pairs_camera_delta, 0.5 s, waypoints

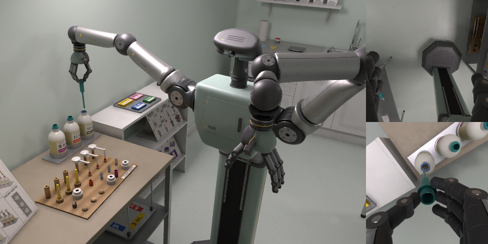R -537 -227 1735, -8 91 41, -80 19 -57, 17, tips 0 -17 144, 23 14 146, 0 18 147, -23 14 146. L 194 142 914, -5 90 44, -83 -28 49, 126, tips 0 76 145, 23 -74 147, 0 -74 147, -23 -74 147. Base. Camera 940, 5 -90 -44

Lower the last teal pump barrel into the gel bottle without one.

R: position x=-6 y=+105 z=+51 rotation rx=-1.0 ry=-0.1 rz=+1.1 grip=-15 thumb thumb_x=+0 thumb_y=+4 thumb_z=-1 index index_x=+0 index_y=+0 index_z=+0 middle middle_x=+0 middle_y=-7 middle_z=-2 ring ring_x=+0 ring_y=+0 ring_z=+0 | L: position x=-1 y=+0 z=+0 rotation rx=+0.0 ry=+0.0 rz=+0.0
